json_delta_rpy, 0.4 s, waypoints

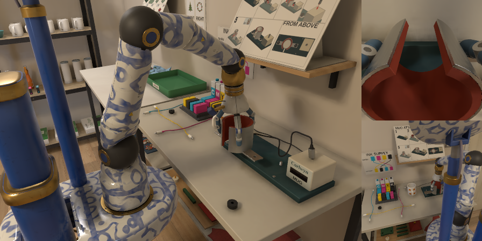R 456 -16 115, 10 1 -99, 49 87 6, 99, tips 0 -57 147, 48 28 147, -51 29 147. Base. Camera -66 -675 561, 39 82 -43, 89 -46 -6

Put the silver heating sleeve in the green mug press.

{"arm": {"position": {"x": 93.1, "y": -23.0, "z": 3.8}, "rotation": {"roll": -0.5, "pitch": 0.0, "yaw": 0.0}, "grip": 0.59, "thumb": {"thumb_x": 0.0, "thumb_y": 36.6, "thumb_z": -6.7}, "index": {"index_x": -45.0, "index_y": -25.5, "index_z": -14.0}, "middle": {"middle_x": 47.2, "middle_y": -28.7, "middle_z": -15.0}}, "base": {"forward": 0.1, "left": -0.1, "turn_left": 0.0}}
